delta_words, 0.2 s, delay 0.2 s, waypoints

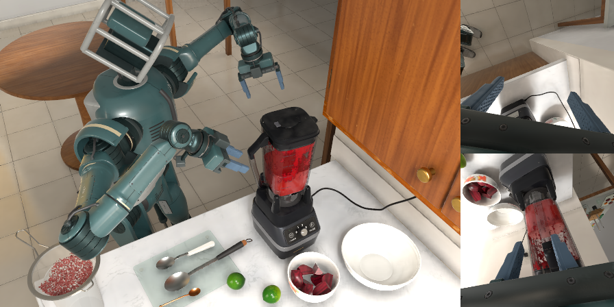R 5 791 852, 72 65 24, -27 -6 96, 46. L 94 845 1260, 31 95 -3, 95 -31 -4, 106. Base. Camera 1165, -2 67 74, 100 3 0

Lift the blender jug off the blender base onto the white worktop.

R right 5 down 6 away 18 tipnear 3 ccw 5 tipright 3 L right 0 B500500500
